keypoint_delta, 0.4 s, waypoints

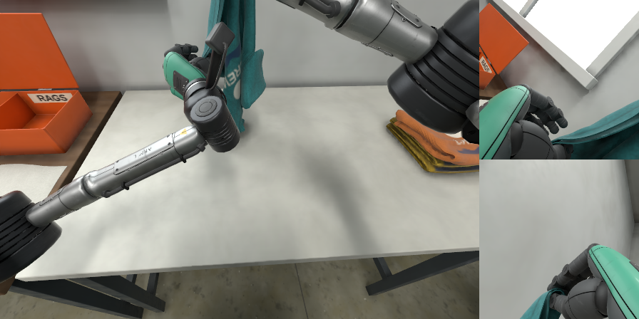R -7 -67 469, 41 24 88, 11 -97 22, 0, tips 16 39 125, 22 53 126, 4 49 126, -13 47 121, -27 49 110. L -78 168 441, 24 11 96, 95 17 -26, 17, tips 15 -31 124, 21 -63 125, 4 -63 125, -13 -63 121, -28 -65 109. Base. Head -4 36. Camera 422, 1 74 67, 100 -1 0

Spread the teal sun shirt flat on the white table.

R500500500t501525489i498484494m501494497l500500500 L500500500t500501500i500499500m500500500r500500500l500500500 B500500500
